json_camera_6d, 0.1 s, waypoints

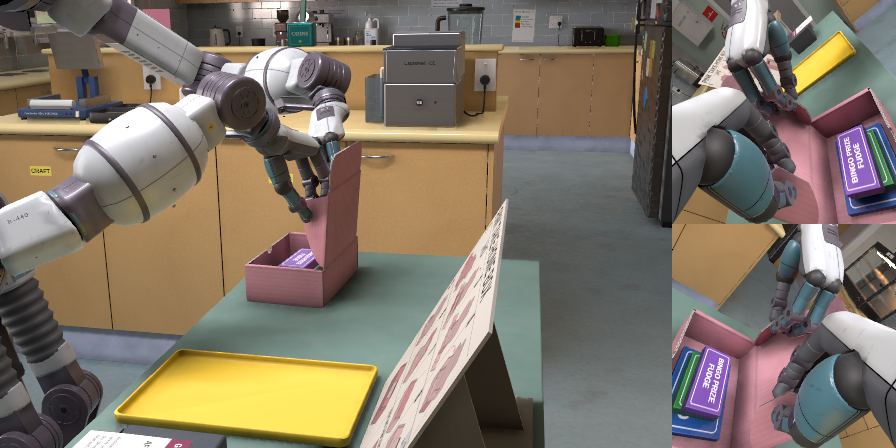R -45 -25 1345, 29 92 27, 57 -39 73, 5, tips 20 46 151, 29 70 153, 6 72 152. L -1 -63 1477, 21 97 8, 3 -8 100, 5, tips 20 -46 152, 30 -71 153, 6 -71 152. Base. Camera 1269, -2 -97 -26
{"right": {"position": [-0.045, -0.025, 1.345], "rotation": [-0.771, 0.056, 0.634, 0.569, -0.388, 0.726], "gripper": 0.005, "thumb": [0.020, 0.046, 0.151], "index": [0.029, 0.070, 0.153], "middle": [0.006, 0.072, 0.152]}, "left": {"position": [-0.001, -0.063, 1.477], "rotation": [-0.977, 0.207, 0.050, 0.033, -0.085, 0.996], "gripper": 0.005, "thumb": [0.020, -0.046, 0.152], "index": [0.030, -0.071, 0.153], "middle": [0.006, -0.071, 0.152]}, "base": [0.000, 0.000, 0.000]}

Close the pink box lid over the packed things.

{"right": {"position": [-0.045, -0.027, 1.345], "rotation": [-0.806, 0.077, 0.586, 0.513, -0.402, 0.759], "gripper": 0.007, "thumb": [0.020, 0.044, 0.151], "index": [0.029, 0.073, 0.153], "middle": [0.006, 0.075, 0.152]}, "left": {"position": [-0.002, -0.062, 1.476], "rotation": [-0.972, 0.203, 0.118, 0.101, -0.090, 0.991], "gripper": 0.008, "thumb": [0.020, -0.044, 0.152], "index": [0.030, -0.074, 0.153], "middle": [0.006, -0.075, 0.152]}, "base": [0.000, 0.000, -0.001]}
